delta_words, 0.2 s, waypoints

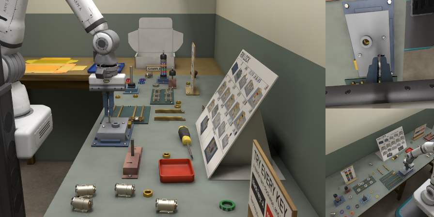R -174 376 1201, 0 100 1, -100 0 1, 4. Base. Camera 452, 0 29 96, 100 0 0

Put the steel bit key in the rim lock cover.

R right 0 tipaway 0 open 11
